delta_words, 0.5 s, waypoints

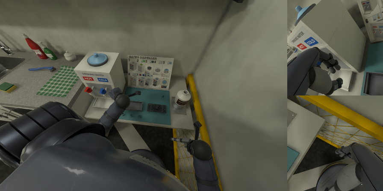R 222 643 122, -49 81 32, 85 53 -4, 96, tips 15 -12 123, 21 106 124, 4 106 125, -13 107 122, -28 104 102. L -176 566 394, -18 96 22, 49 28 -83, 18, tips 15 -30 124, 24 -63 125, 6 -63 125, -10 -40 65, -21 -39 59. Base. Head 28 54. Camera 764, 0 81 59, 100 0 0

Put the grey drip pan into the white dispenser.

R right 0 L right 59 down 63 near 9 tipnear 5 cw 28 tipleft 14 open 5t500502501i500497501m500498501r500500502l500500501 B500500500 E500500
